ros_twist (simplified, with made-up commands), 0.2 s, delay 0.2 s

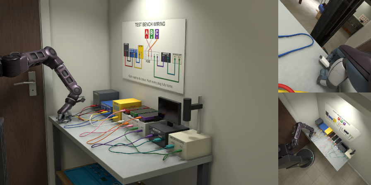R 226 -418 -4, -7 -4 -100, -52 86 0, 6, tips 15 26 90, 15 53 91, 5 36 64, -9 34 55, -18 33 50. Base. Camera -1605 -379 523, 95 -25 -19, -25 -97 0

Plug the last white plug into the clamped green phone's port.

twist: {linear: {x: -0.003, y: -0.002, z: 0.003}, angular: {x: 0.00, y: 0.00, z: 0.00}}
gripper: {position: 0.000}
thumb: {thumb_x: 0.001, thumb_y: 0.008, thumb_z: -0.006}
index: {index_x: 0.000, index_y: -0.007, index_z: -0.006}
middle: {middle_x: 0.000, middle_y: 0.000, middle_z: 0.000}
ring: {ring_x: 0.000, ring_y: -0.001, ring_z: -0.005}
little: {little_x: 0.002, little_y: 0.000, little_z: -0.005}
cmd_vel: {linear: {x: 0.000, y: 0.000}, angular: {z: 0.00}}
